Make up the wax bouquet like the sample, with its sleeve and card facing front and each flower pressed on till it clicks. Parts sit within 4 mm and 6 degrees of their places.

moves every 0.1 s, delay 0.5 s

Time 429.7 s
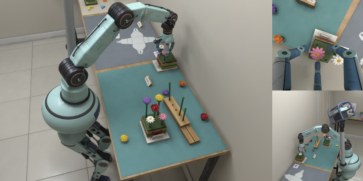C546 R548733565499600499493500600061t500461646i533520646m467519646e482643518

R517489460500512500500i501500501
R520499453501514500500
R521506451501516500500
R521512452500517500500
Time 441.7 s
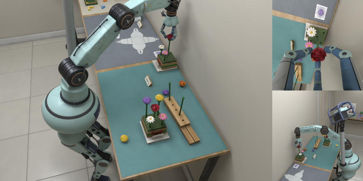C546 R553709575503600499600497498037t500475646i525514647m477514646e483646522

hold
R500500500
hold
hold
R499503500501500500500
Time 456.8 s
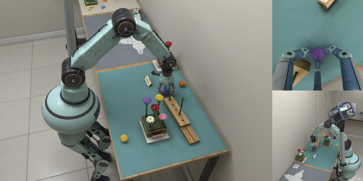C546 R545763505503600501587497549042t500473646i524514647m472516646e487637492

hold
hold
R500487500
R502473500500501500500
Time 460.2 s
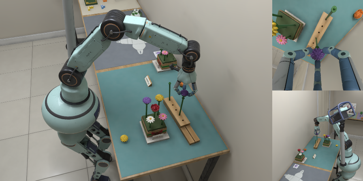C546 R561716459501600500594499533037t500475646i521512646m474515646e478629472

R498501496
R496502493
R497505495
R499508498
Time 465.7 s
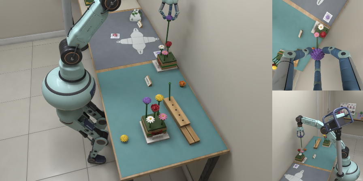C546 R548669567502600501597498525037t500475646i522511645m474515646e467631541

hold
hold
Rm513492494
hold
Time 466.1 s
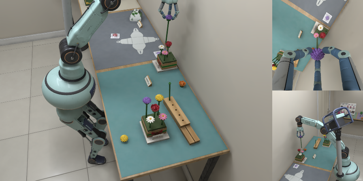C546 R547669567502600501597498525037t500475646i522511645m474515646e467631542

hold
hold
R497501512
R495504525
R496510535
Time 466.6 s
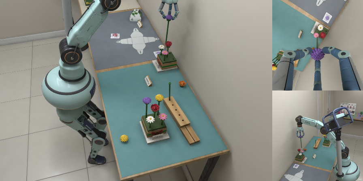C546 R547670567502600501597498525037t500475646i522511645m474515646e467631542

R500517539
R510528532
R518538522
R521544510
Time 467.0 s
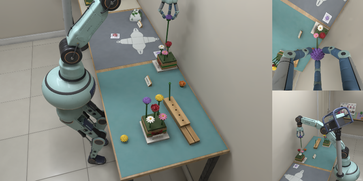C546 R547670569502600501597498525037t500475646i522511645m474515646e467631543

R520544502
R515538498
R511529497
R506515498
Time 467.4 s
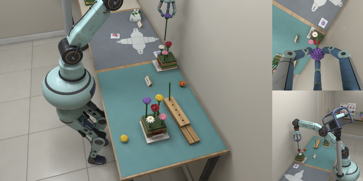C546 R548677584502600500597498525037t500475646i522511645m474515646e470636550

hold
hold
hold
hold
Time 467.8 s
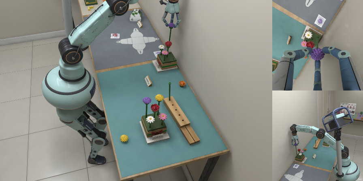C546 R556696586501600501597499525037t500475646i522511645m474515646e476644552

hold
hold
R501503501499500500500
R503507502
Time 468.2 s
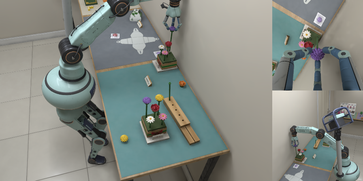C546 R558700586502600501597498525037t500475646i522511645m474515646e477645552

R503510501
R501510500
R500509500
R499507500
R500504500
R500501500
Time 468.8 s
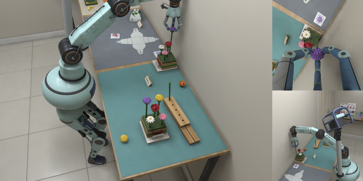C546 R558701586502600500597498525037t500475646i522511645m474515646e478646553

hold
hold
R499508500
R499517501
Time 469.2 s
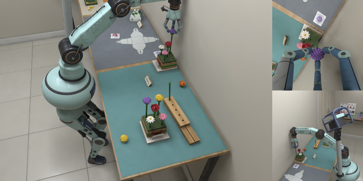C546 R558705586502600500597498525037t500475646i522511645m475515646e478646553

R499518501
R500515500500500501500
R500512500
R500510500
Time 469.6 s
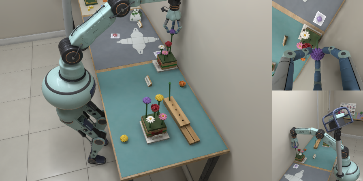C546 R558705586502600500597498525037t500475646i522511645m475515646e478646552

hold
R499501500500500499500
R500502500
hold
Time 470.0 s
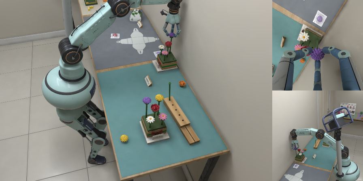C546 R558712586501600500597499525037t500474646i522511645m475515646e478646553

hold
Rt500494500i503502500m497502500
Ri504502500m496502500
Rm496503500
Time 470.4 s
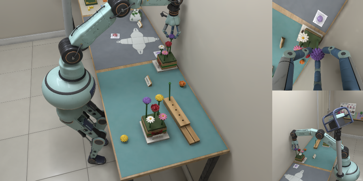C546 R558715586502600500597498525037t500474646i522511645m475515645e478646552

Rt500497500
Ri499500501m500500501
Rt500500501i498500501m501499501
hold
Rt500500501
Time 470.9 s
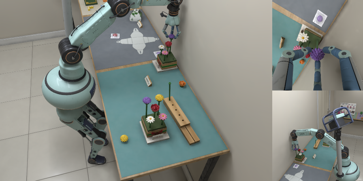C546 R558715586502600500597498525042t500471646i524512645m473516645e478646552

Rm501499500
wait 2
R500499500t500489500i514509500m491505500
R500497500t500488500i515509500m490506500
R500487500
R499478499m495503500
R495475492
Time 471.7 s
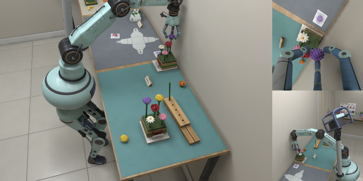C546 R558715586502600500597498525045t500468647i524513646m472516646e478646552

R490477482
R484485467
R479494457
R476502452
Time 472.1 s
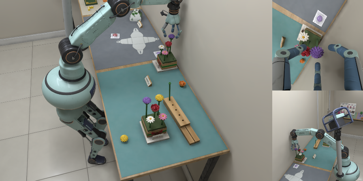C546 R558711586502600500597498525070t500457647i537521647m463521646e478645552

R476508452
R477512452
R478515454
R477518453
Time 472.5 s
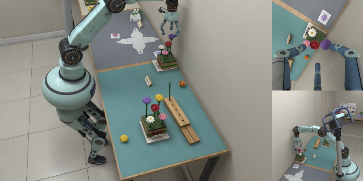C546 R553703576502600500597498525072t500456647i538522646m462522646e472637547

R477519454
R477519455499501500500
R477519455
R478517455
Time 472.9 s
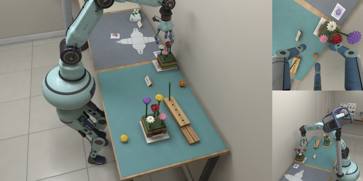C546 R542707555502600500597498525072t500456647i538522646m462522646e461625537

R477517453
R476516453500500500500
R477516455
R476516454
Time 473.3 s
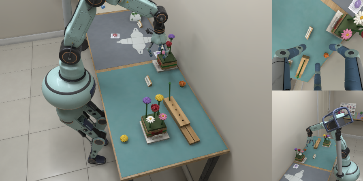C546 R532716535502600500597498525072t500456647i538522646m462522646e452619529

R476516454
R477516454
R477516454
R476516454
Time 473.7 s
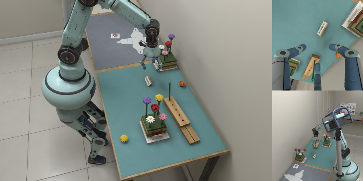C546 R521723515503600501597497525072t500456647i538522646m462522646e447616523

R475516454
R475516453
R476516453
R478515454
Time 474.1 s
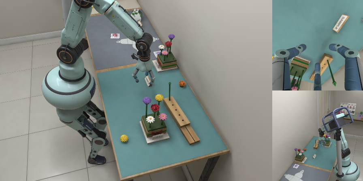C546 R511731495503600501597497525072t500456647i538522646m462522646e444615518

R478516453
R480516452
R482515451
R484515450
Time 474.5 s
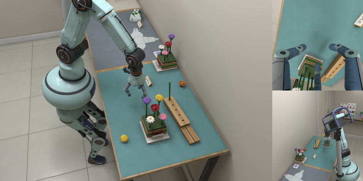C546 R500738475503600501597497525072t500456647i538522646m462522646e445617511

R487515449499501500500
R489515450
R490515452
R492513459
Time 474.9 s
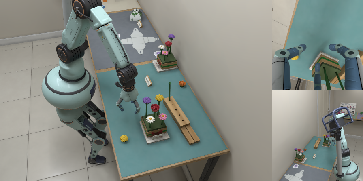C546 R491744455503600501597497525072t500456647i538522646m462522646e447620500

R494509470
R497505484
R499501495
R500500500
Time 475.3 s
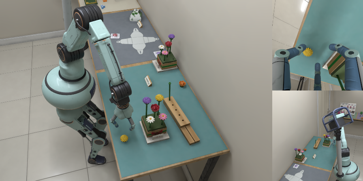C546 R485751432503600501597497524072t500456647i538522646m462522646e449627486

hold
hold
hold
hold
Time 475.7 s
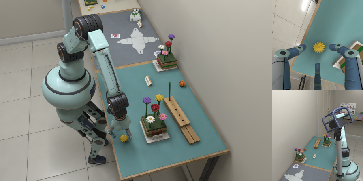C546 R483754421503600501597497524072t500456647i538522646m462522646e449633477

R502507503t500505500i496498500m504498500
R503515505
R502518503t500505500i496498500m504498500
R501517501t500505500i496498500m504498500
R500514500t500505500i496498500m504497500
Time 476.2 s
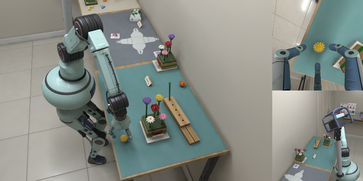C546 R483754422503600500597497524072t500456647i538522646m462522646e449633477

R500508500t500505500i496498500m504497500
Rt500505500i496498500m504497500
R500501500t500505500i496498500m504498500
Rt500505500i496498500m504498500
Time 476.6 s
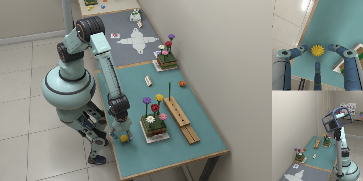C546 R483760423503600500597497524064t500461647i535520647m465520647e451636475

Rt500505500i496497500m504498500
Rt500505500i496497500m504498500
Rt500505500i496497500m504498500
Rt500505500i496498500m504498500
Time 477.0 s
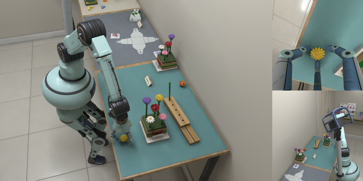C546 R483763423503600500597497524052t500467647i530518647m470517647e452638474

Rt500500499i496498500m499500500
Rt500503499i497498499m503497499
Rt500507497i492495497m509494496
Rt500510497i491495496m512493496
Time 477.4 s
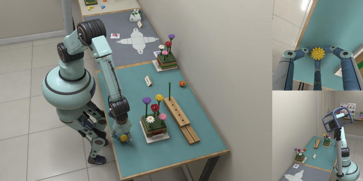C546 R483764423503600500597497524042t500473647i526515647m474515647e452638474

Rt500509497
hold
hold
R501491501
R501481505
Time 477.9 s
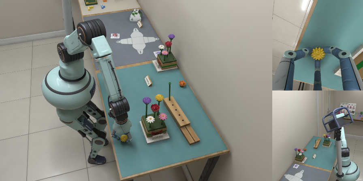C546 R483764423503600500597497524039t500475647i524514647m474515647e452638474

R503474517
R505472530
R507475541
R508480547501500501500
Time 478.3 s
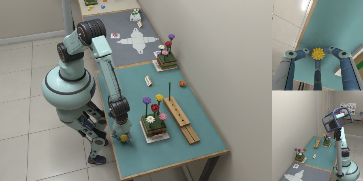C546 R483764423503600500597497524038t500476647i523513646m475515647e452638474

R510485549t500509497i489494496m512492495
R513487549t500511496i488493495m514492494
R518486545i487493495m514491494
R525484543
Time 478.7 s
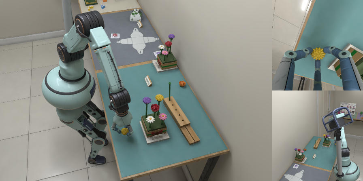C546 R485754430503600500597497524038t500476647i523513646m475515647e450630482

R532481536i487493494
R538479530
R540477524
R541475520
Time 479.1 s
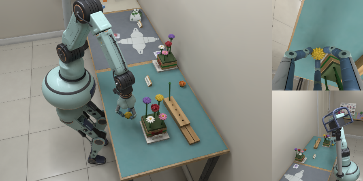C546 R489746451502600500597498524037t500476647i523513646m475515646e448622496

R542474518
R542475517t500510497i489494496m513492495
R543475516t500511496i488493495m515491494
R543475516
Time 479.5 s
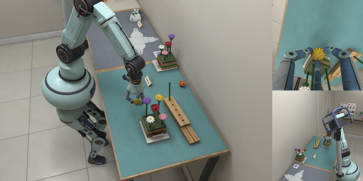C546 R502738467502600500597498524037t500476646i523513646m475514646e448619505

R542476517
R541477516t500510496i489494496m513492495
R535480513t500511496i488493495m514491494
R526485509
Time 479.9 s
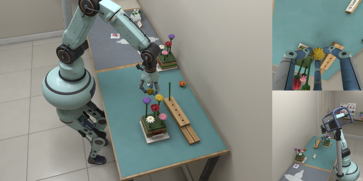C546 R520727475502600500597498524037t500476647i523513646m475514646e453621509

R513492505
R504498501500500500500t500508497i492496497m510494496
hold
R500500500
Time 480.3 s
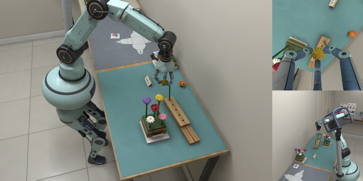C546 R539716482501600501597498524037t500476647i523513646m475514646e461626510

hold
hold
hold
R498500503
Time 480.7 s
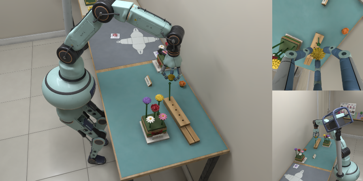C546 R546712484501600501597498524037t500476647i523513646m475514646e466630510

R497501506
R498506506
R499511503
R500513501
R500513500
R500511500
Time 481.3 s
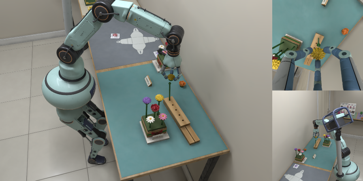C546 R546712485502600501597498524037t500476647i524513646m475515646e465629510

R500509500
hold
hold
hold
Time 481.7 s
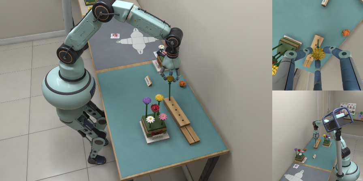C546 R546717486501600501597498524037t500476647i524513646m475515646e465629511

R506501497
R512502495
R510506496
R504508498
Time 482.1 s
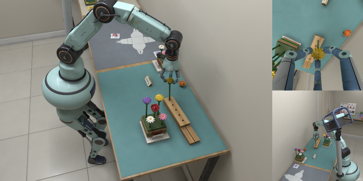C546 R546720486502600501597498524037t500476647i524513646m475515646e466630510

R499509500i490495496m510492496
R499511501t500509497i489494496m512491496
Rt500510496i488493495m513490495
Rt500511496i487492495m514491495
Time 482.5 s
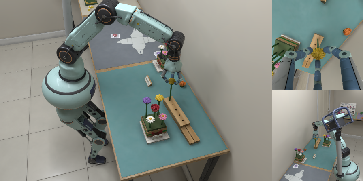C546 R548720485501600501597499524037t500476647i524513646m475515646e468632509

R500509500
hold
R500507500
R500497500
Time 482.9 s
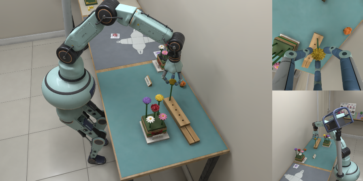C546 R549721485502600500597498524037t500476646i523514645m475515646e469633509

R501483500
R501468501
R500459506t500508497i491495497m510494497
R502464519
R505472533
R507482544
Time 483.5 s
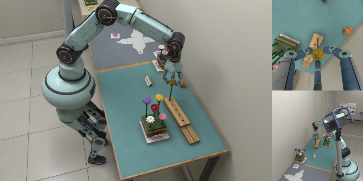C546 R549721485502600500597498524037t500476646i523513646m475515646e469633509

R509488550
R509494552
R508498552i490495496m511493496
R508499553501499500500
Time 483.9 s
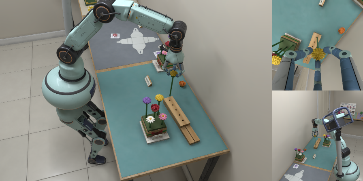C546 R549706489502600501597498524038t500476646i523513646m475515646e466630511

R508498553
R509499553
R508499552
R508499553
